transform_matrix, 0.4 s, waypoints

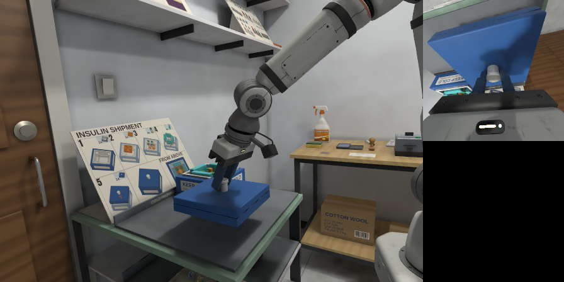R 525 11 128, 41 -15 -90, 38 93 1, 31. Camera 331 578 333, 35 -92 -17, -94 -34 -7
matrix: -0.831 0.375 0.410 0.525 0.342 0.927 -0.155 0.011 -0.438 0.011 -0.899 0.128; gripper: 0.031

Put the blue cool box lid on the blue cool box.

matrix: -0.832 0.373 0.411 0.564 0.336 0.928 -0.162 -0.065 -0.442 0.003 -0.897 0.169; gripper: 0.000
